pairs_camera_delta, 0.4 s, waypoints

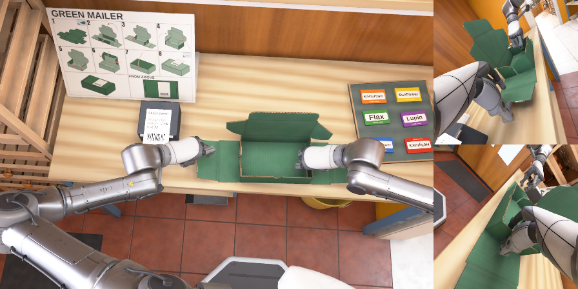R 281 64 1277, 1 15 99, -100 -7 2, 0, tips 19 44 121, 21 57 124, 7 49 67, -13 42 78. L -47 42 1265, 29 19 94, -87 46 18, 21, tips 15 -24 122, 17 -74 123, 7 -47 80, -11 -43 71. Base. Camera 1246, -1 -33 -94

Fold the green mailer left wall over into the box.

R: position x=+1 y=+5 z=+9 rotation rx=-1.1 ry=+0.1 rz=-0.1 thumb thumb_x=+2 thumb_y=+17 thumb_z=-9 index index_x=+0 index_y=-9 index_z=-4 middle middle_x=+0 middle_y=-1 middle_z=+0 ring ring_x=+0 ring_y=+2 ring_z=+6 | L: position x=-1 y=+20 z=+19 rotation rx=-0.3 ry=+6.6 rz=+16.3 grip=-2 thumb thumb_x=+0 thumb_y=-3 thumb_z=+0 index index_x=-1 index_y=-1 index_z=+0 middle middle_x=+0 middle_y=-1 middle_z=+1 ring ring_x=+0 ring_y=+0 ring_z=+1 | base forward=+0 left=+0 turn_left=+0.1
